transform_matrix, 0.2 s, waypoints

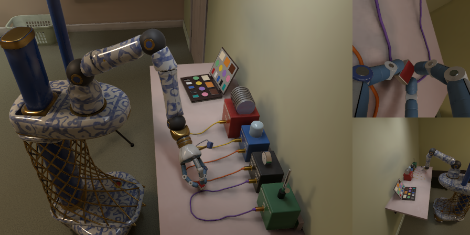R 575 -275 49, 45 -71 -54, -59 -69 41, 20, tips 0 -20 146, 12 7 144, -17 10 146. Base. Camera 573 -1028 1002, -9 76 -65, 99 12 0
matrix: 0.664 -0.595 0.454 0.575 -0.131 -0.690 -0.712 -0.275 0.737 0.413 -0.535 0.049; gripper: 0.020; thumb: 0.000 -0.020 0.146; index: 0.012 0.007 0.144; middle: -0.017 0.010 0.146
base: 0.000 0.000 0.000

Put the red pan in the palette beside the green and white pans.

matrix: 0.663 -0.596 0.453 0.575 -0.131 -0.689 -0.713 -0.275 0.737 0.413 -0.535 0.049; gripper: 0.005; thumb: 0.000 -0.018 0.145; middle: -0.014 0.006 0.145
